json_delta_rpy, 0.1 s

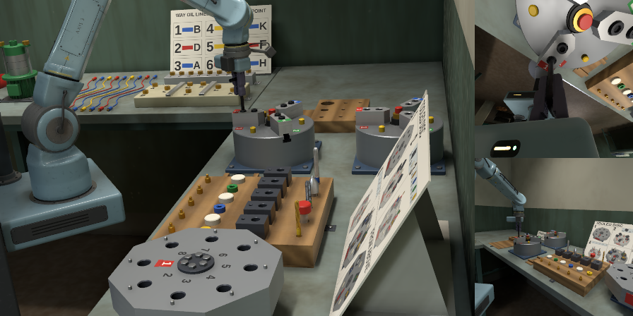R 526 -106 184, 0 -1 -100, 20 -98 1, 7. Base. Camera -163 -1643 622, 37 86 -35, 90 -42 -9

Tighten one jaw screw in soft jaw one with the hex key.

{"arm": {"position": {"x": -0.6, "y": 0.9, "z": 0.0}, "rotation": {"roll": 0.2, "pitch": 0.0, "yaw": -10.8}, "grip": 0.00}}
